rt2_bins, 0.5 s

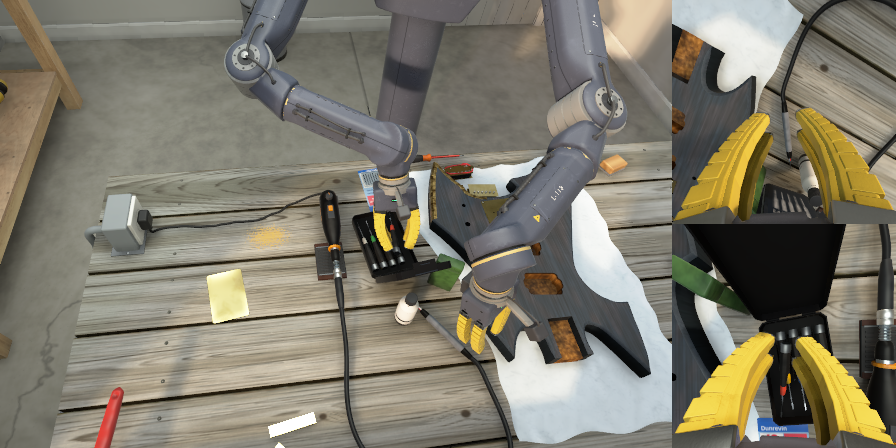R 608 91 60, 37 28 -89, 29 -94 -17, 25. L 796 279 117, 13 21 -97, 84 -54 0, 32. Camera 1156 57 903, -55 -12 -83, -27 96 4

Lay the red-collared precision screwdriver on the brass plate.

0 128 127 116 125 126 130 200 128 128 128 128 128 128 184
